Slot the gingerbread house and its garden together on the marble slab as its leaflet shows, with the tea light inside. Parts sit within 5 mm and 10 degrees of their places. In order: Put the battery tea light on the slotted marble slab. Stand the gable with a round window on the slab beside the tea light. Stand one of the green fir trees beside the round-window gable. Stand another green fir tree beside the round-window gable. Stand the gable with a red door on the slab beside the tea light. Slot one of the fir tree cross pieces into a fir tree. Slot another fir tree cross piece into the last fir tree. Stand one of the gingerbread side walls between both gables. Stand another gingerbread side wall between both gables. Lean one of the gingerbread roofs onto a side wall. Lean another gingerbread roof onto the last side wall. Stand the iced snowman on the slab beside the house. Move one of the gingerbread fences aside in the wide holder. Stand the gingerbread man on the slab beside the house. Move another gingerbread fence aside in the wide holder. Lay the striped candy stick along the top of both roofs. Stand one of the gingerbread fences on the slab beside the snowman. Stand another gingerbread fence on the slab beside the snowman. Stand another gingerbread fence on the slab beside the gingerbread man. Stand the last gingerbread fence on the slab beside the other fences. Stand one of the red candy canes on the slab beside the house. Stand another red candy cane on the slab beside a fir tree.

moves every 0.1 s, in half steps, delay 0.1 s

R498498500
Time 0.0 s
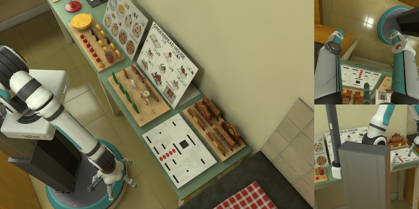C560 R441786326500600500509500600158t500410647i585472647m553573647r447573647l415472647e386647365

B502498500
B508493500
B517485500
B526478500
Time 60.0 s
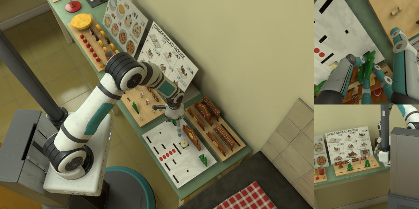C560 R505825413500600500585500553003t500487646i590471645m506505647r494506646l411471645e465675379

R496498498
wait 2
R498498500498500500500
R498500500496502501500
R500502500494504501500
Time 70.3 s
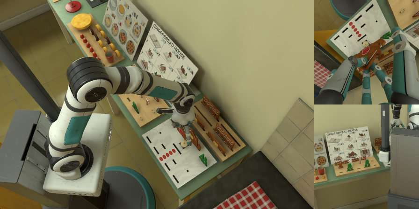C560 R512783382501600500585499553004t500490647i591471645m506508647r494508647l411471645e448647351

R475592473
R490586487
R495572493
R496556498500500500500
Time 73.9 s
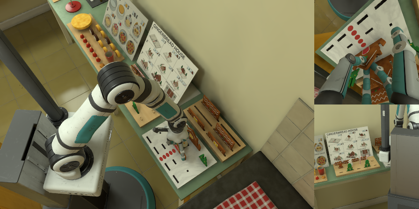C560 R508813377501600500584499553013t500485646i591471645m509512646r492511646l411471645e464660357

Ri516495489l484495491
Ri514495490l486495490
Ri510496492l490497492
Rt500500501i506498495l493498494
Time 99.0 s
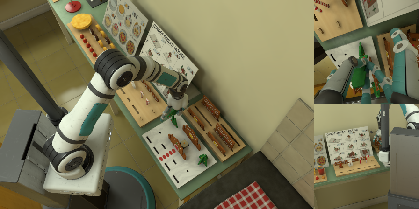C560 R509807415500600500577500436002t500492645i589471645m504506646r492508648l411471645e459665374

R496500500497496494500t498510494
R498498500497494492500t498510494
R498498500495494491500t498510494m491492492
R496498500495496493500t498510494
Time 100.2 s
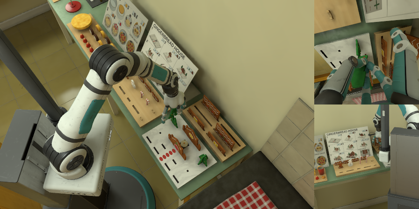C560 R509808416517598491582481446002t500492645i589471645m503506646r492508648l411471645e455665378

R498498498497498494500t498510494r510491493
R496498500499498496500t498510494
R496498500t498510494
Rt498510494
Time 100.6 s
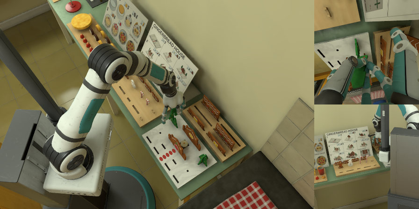C560 R509808416521597490582477448002t500492645i589471645m503506646r492508648l411471645e454665379

Rt498510494
Rt498510494
Rt498510494
Rt498510494
Rt498510494
Rt498510494m491492493
Rt498510494
R498498498498498500500t498510494
R498500498t498510494
R498500498498498500500t498510494
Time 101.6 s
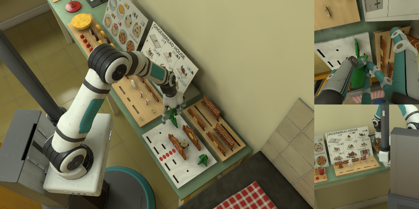C560 R509808416521597490583477448002t500492645i589471645m503506646r492508648l411471645e454665379

R496502498t498510494
R496504498t498510494
R498512498t498510494
R498518498t498510494
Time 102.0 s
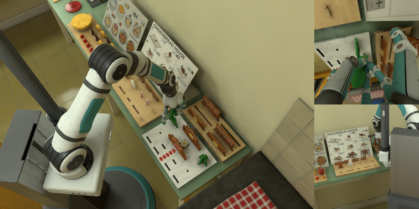C560 R509809416521597489583477449002t500492645i589471645m503506646r492508648l411471645e454665380

R498526498t498510494
R498530498t498510494
R498532498t498510494
R498532500t498510494
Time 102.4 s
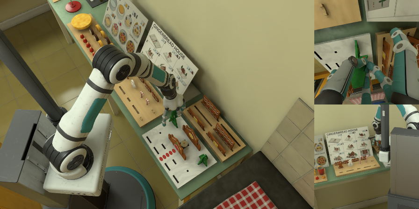C560 R509815416521597489583477449002t500492645i589471645m503506646r492508648l411471645e456669382

R498532500t498510494
R496534498t498510494
R496534498t498510494
R498532498t498510494
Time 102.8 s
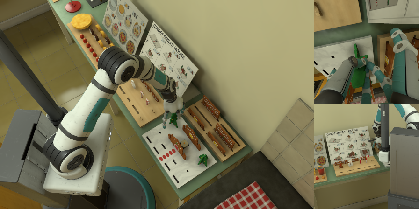C560 R509822416521597489583477449002t500492645i589471645m503506646r492508648l411471645e459674384

R498526498t498509494r510490492
R498520498t498507496m495496496r508491493
R498512498t498505497m497498498r507492494
R498506498t498506497r508491493
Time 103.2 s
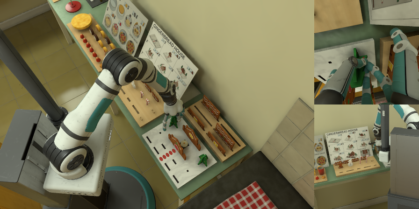C560 R509828416521597489583477449000t500492645i589471645m502505645r493509648l411471645e461679386

Rt498506497
Rt499506497
Rt499506497
Rt499506496r507490493
Rt499506496
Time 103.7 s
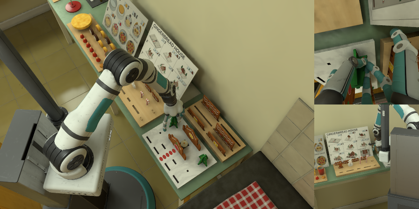C560 R510829416521597489583477449000t500492646i589471645m502505645r493509648l411471645e461680387

Rt499506496
Rt499506496m497498498
Rt499506496
Rt499506496
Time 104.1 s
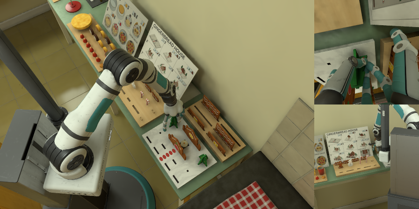C560 R510829416521597489583477449000t500492645i589471645m502505645r493509648l411471645e461679387

Rt499503498m498499499r504495497
Rt500500501m500500501r500500501
Rt500499500m500501500r500501500
Rm501501500
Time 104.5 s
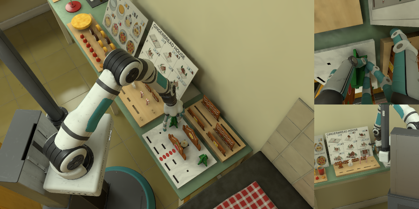C560 R510829416521597489583477449002t500491646i589471645m502505646r492510649l411471645e461679387

Rt500499499r500500499
Rt500499500m501501500r499501499
Rt500495500i502499499m503505500r497504499l498499499
Rt500492501i511496494m507509501r496505499l488496493
Ri516495491m506507501r498504499l484495491
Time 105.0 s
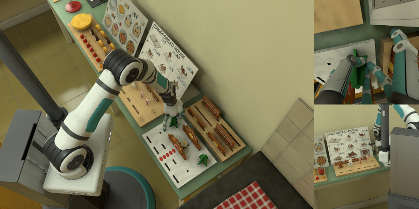C560 R509830416521597489583477449009t500488645i590471644m505508645r490512648l410471645e461680387

Rt500497501i513496492r500502499l484495490
Ri512496491r501500500l488496491
Ri510496491l493498494
R498498500l495498495
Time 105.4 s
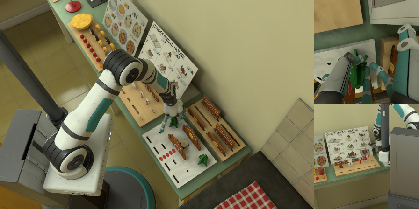C560 R510830416521597489583477449019t500483646i606466635m510514646r490515647l392465633e461680387

Ri508497493l497499497
Ri507498494
hold
R498490498i502499498
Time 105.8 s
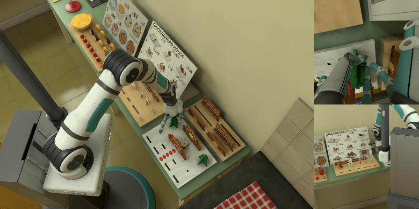C560 R510830416521597489583477449018t500483646i615463627m510514646r490514647l388464630e461680387

R498480498i502499497
R496464498
R496448498i502498497
R498430498i502498497
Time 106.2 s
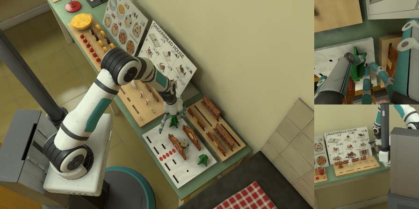C560 R509824416521597489583477449018t500483646i614464628m510514646r490514647l388463630e460677386

R498416498500498502500i501499499r500499499
R502412498502492502500i498500501
R510416497502484502500i499500501
R523432497501470506500i501500499
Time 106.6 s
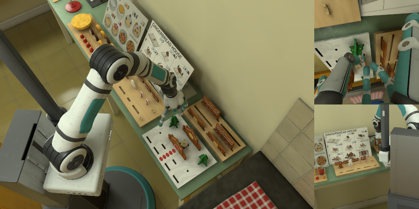C560 R510807416520597491585478452018t500483646i612463630m510514646r490513646l388463630e455666379

R532450498503458508500
R541476497503450510500
R545500495501444512500
R547516496501442512500
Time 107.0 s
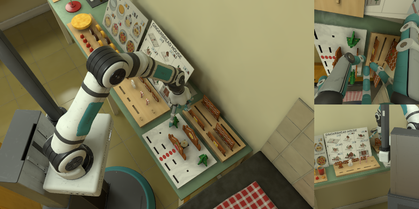C560 R518799416516599498597484481018t500483646i611464631m510514646r490513646l388463630e455661373

R547520498501442512500
R545524497499442512500
R545530497497442512500
R541544497497446510500
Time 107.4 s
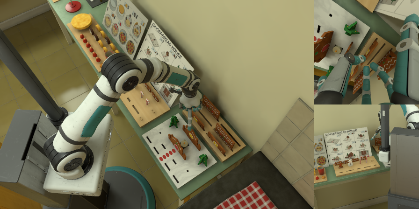C560 R528804416506600502597494524018t500483646i611464631m510514646r490513646l388463630e464668372

R534556498497454508500
R523560497498468504500
R512554497498480502500
R504536499
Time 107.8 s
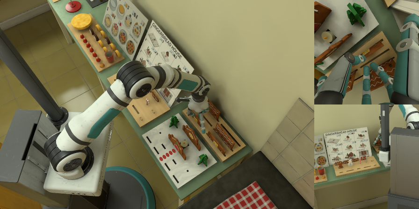C560 R534817416500600500586500551018t500483646i611464631m510514646r490513646l388463630e472681375

R500520498
hold
R498502498500500500500
hold
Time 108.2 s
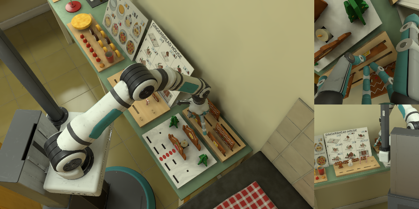C560 R535821416500600500585500553018t500483646i611464631m510514646r490513646l388463630e475686376

hold
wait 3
R496508498
R496518498
R496530498502498498500
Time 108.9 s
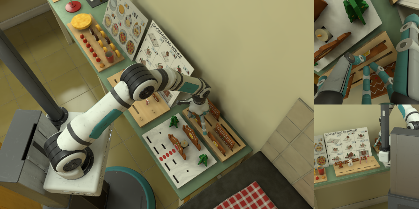C560 R535822416500600500585500553018t500483646i611464631m510514646r490513646l388463630e475686376

R498534500t500501500m500499500r501500500
R496528498
R498516498t500504498i500500499m498497499r502497499l502501502
R498506498t500502500i502499498m499499500r501498500l499500499
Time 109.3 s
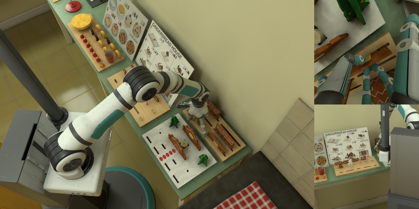C560 R535829416500600500584500554017t500483646i611464631m510513646r491513646l388463630e476691377

Rt500504501i502499498m498497501r502497501l499500499
Rr502497501
Rt500504500m497496500r503496500
Rt500506500m497495500r503495500
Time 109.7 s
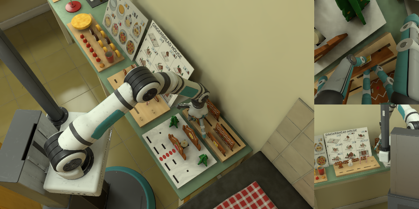C560 R535830416500600500584499554010t500487647i611464631m508511647r492511647l387464629e477692377

Rt500501500m496495500r501499500
Rt500503498m498498498r502497498
Rt500508494i499500500m495494494r505493494l504501503
Rt500514491i496501503m493492492r508491492l506502505
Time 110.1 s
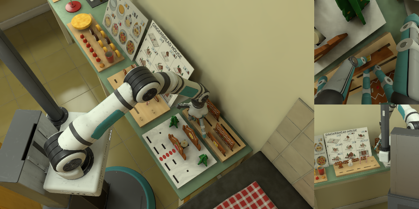C560 R535830416500600501584499554007t500488648i611464631m507509648r493509648l387464629e477691377

R498496500i494502505m493491493r508490493l506502505
R498488500i495502504l506502505
R498478498i497501503l506502505
R496460498i498501501l506502504
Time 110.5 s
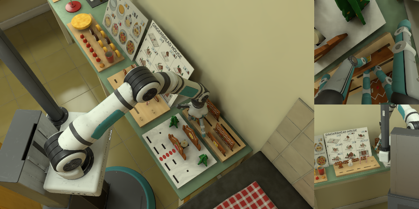C560 R535828416501600501584499554004t500490646i601467639m506508646r494508647l395466635e476690377

R496442498500498500500r507491493l506502504
R493428493500490500500i498501501l507502504
R487426488500480500500i495502503l507502504
R478436481500466500500i494502504l506502504
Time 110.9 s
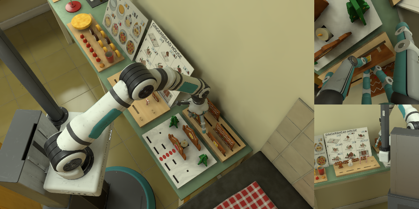C560 R534818415501600501582499557004t500490646i600468640m506508646r494508646l401468639e473683375

R471448476500454500500i495502503l505502503
R467458472498446500500i496501502r506491494l505502503
R465460470498442502500
R463460469500440502500
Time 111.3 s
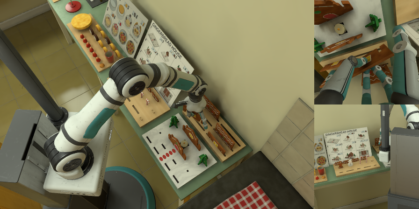C560 R529807411501600501561499579004t500490646i593470644m506508646r494508646l408470644e468672371

R463460469500438500500i498501501l502500501
R463460469500438500500
R463460469498438500500
R463464469498440500500
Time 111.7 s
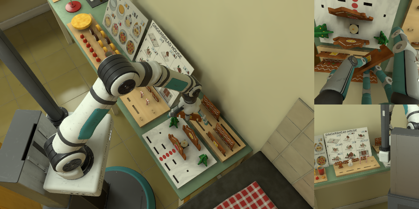C560 R522799405500600501520499598004t500490646i591471645m506508646r494508646l411471645e462662366

R463472469500440502500
R465492470500440502500
R467514470498442500500
R471538474498450500500
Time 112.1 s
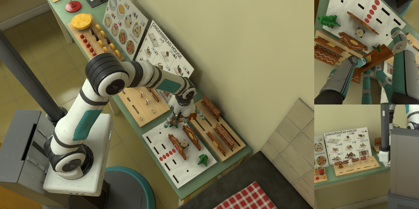C560 R515794398500600501475499597004t500490646i591471645m506508646r494508646l411471645e456656362

R476552481500462500500
R483554488500476500500
R491546493500488500500
R495532495
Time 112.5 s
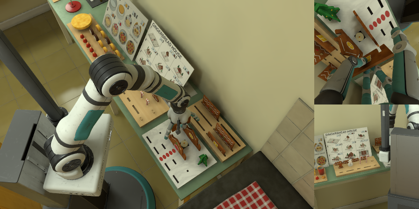C560 R510804394500600500448500585004t500490646i591471645m506508646r494508646l411471645e459658363

R496518498
R498506498
R498502498
hold
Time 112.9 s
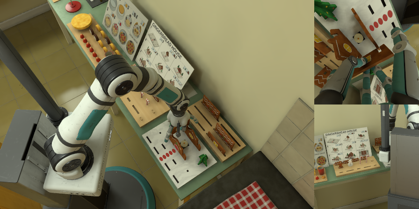C560 R510809394500600500446500584004t500490646i591471645m506508646r494508646l411471645e462661365

hold
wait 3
R496500500500498498500
R496502500502496496500
R496504500
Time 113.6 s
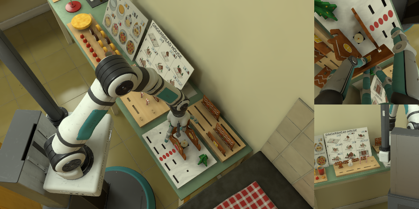C560 R510810394500600500446500584004t500490646i591471645m506508646r494508646l411471645e462661365

R496506498
R498508498
R498508498t500513492i499500500m493491493r505490494
R498512498
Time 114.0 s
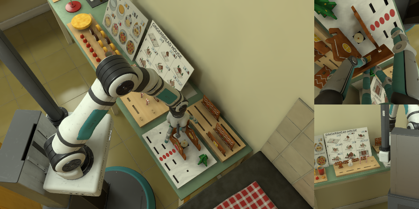C560 R509811394501600501445500584004t500490646i591471645m506508646r494508646l411471645e462662365

R496520498
R498528498
R498530500
R498532498
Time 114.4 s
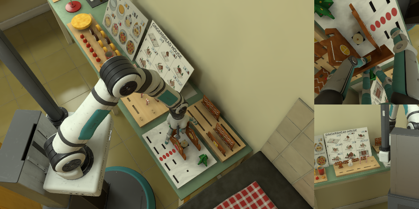C560 R509816394501600501445500584004t500490646i590471645m506508646r493508647l411471645e464665366

R498530498
R498530498
R498530500
R496524498
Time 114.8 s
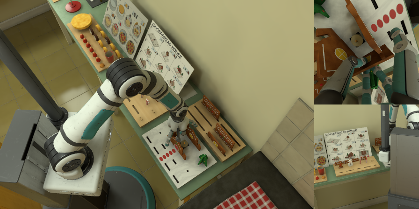C560 R510823394501600501445500584004t500490646i590471645m506508646r493508647l411471645e468670368

R498514498
R498506498
hold
R496500498
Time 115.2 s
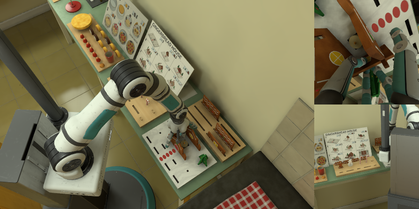C560 R510827394501600501445500584004t500490646i590471645m506508646r493508647l411471645e470673370

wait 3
Ri499500500m494491494
hold
hold
Rt500507496m497495497r503495497
Rt500499500i501500500m499500500r500499500
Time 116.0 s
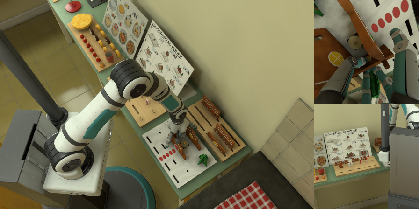C560 R509827394501600501445500584004t500490646i589471645m506508646r493508647l411471645e470673370

Rm500501500r500501500
Rr499501500
Rt500500499m501501499
Rt500499499r499501499
